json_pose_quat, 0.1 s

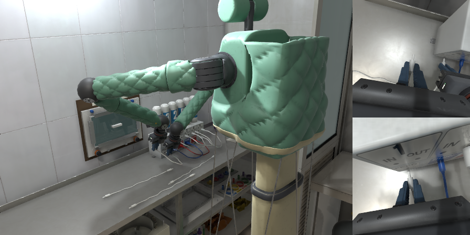R 667 27 49, 40 3 -92, 8 -100 0, 12. L 636 160 136, 40 3 -91, 9 -100 0, 12. Base. Camera -763 1078 880, 75 -59 -31, -63 -78 -4
{"right": {"position": [0.667, 0.027, 0.049], "rotation": [0.007, -0.978, -0.041, -0.205], "gripper": 0.012}, "left": {"position": [0.636, 0.160, 0.136], "rotation": [0.009, -0.977, -0.042, -0.207], "gripper": 0.012}, "base": [0.000, 0.000, 0.000]}

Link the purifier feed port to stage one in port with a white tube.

{"right": {"position": [0.668, 0.027, 0.046], "rotation": [0.008, -0.978, -0.040, -0.206], "gripper": 0.000}, "left": {"position": [0.635, 0.160, 0.136], "gripper": 0.000}}
